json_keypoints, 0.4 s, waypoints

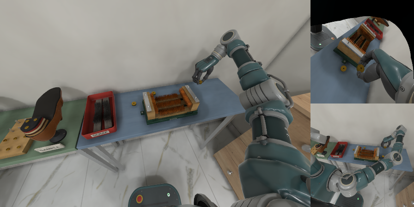R 601 -328 933, 1 0 -100, -21 98 0, 22, tips 15 29 124, 24 65 125, 6 66 125, -10 43 56, -22 41 51. Base. Camera 132 -13 1299, 66 -7 -75, -11 -99 0
{"arm": {"points": [600.4, -327.7, 1052.9, 605.6, -348.1, 933.0, 596.8, -307.4, 932.9], "thumb": [15.4, 29.0, 124.0], "index": [24.0, 65.0, 125.2], "middle": [5.8, 66.2, 125.2], "ring": [-10.0, 42.7, 56.1], "little": [-21.8, 41.4, 51.0]}, "base": [0.0, 0.0, 0.000]}

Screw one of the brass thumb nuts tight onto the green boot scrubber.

{"arm": {"points": [595.4, -298.1, 1066.6, 603.2, -308.6, 946.6, 588.0, -286.6, 946.6], "thumb": [16.2, 41.3, 120.9], "index": [23.1, 59.8, 123.8], "middle": [5.8, 59.5, 123.0], "ring": [-10.1, 43.0, 55.9], "little": [-21.4, 41.4, 51.0]}}
